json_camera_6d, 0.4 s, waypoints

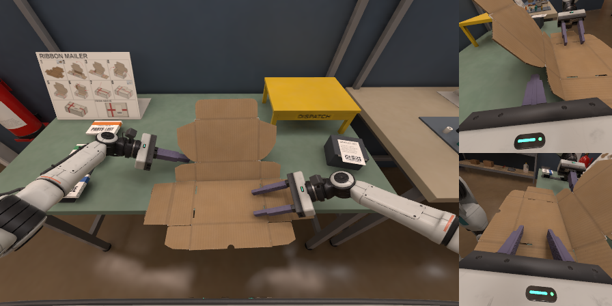R 92 166 593, -89 29 35, 0 -76 65, 64. L -165 22 677, 88 20 42, 14 76 -64, 0. Base. Head 0 50. Camera 578, 0 -65 -76
{"right": {"position": [0.092, 0.166, 0.593], "rotation": [-0.454, -0.574, -0.681, -0.001, -0.764, 0.645], "gripper": 0.064}, "left": {"position": [-0.165, 0.022, 0.677], "rotation": [0.450, -0.623, -0.640, 0.136, 0.756, -0.641], "gripper": 0.000}, "base": [0.000, 0.000, 0.000], "head": [-0.001, 0.870]}

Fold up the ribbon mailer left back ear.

{"right": {"position": [0.095, 0.182, 0.606], "rotation": [-0.501, -0.558, -0.662, -0.001, -0.764, 0.645], "gripper": 0.064}, "left": {"position": [-0.174, 0.045, 0.685], "rotation": [0.463, -0.630, -0.623, 0.169, 0.753, -0.636], "gripper": 0.000}, "base": [0.000, 0.000, 0.000], "head": [-0.003, 0.869]}
